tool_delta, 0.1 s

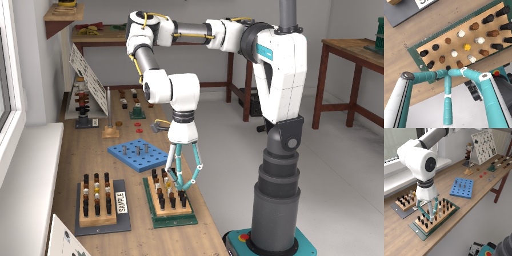R -14 619 1113, 0 100 0, 71 0 71, 1, tips 0 -7 199, 6 4 200, -6 4 200. Base. Camera 700, 1 37 93, 100 -2 0

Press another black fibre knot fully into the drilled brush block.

R500500512500500500499t500500500i500500500m500500500 B500500500
